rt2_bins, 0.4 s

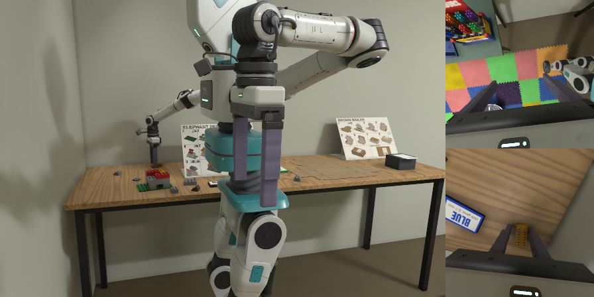R 309 -738 802, 0 0 -100, 20 -98 0, 46. L 186 597 1091, 0 0 -100, 0 -100 0, 128. Base. Camera 364 1075 1257, -25 -95 -20, -97 25 1

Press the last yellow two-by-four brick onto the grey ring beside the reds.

0 128 128 131 128 128 128 255 128 128 128 128 128 128 0 128 128 128
